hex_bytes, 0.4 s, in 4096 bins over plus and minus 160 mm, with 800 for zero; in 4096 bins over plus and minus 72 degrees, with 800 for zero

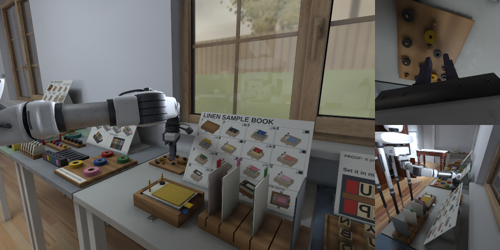R -70 341 889, 0 100 1, -17 1 -98, 25. Base. Camera 392, 0 21 98, 100 1 0

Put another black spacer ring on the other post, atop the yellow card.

810804914800800800C52800800800
